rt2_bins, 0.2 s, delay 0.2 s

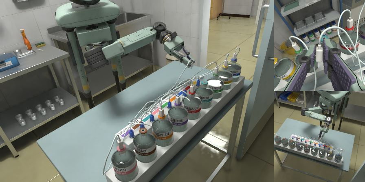R 702 366 254, 87 23 -43, 12 -95 -28, 14. Base. Camera 1464 -99 666, -82 21 -53, 31 94 -12

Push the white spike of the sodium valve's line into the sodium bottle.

0 150 130 128 116 102 138 255 128 128 128
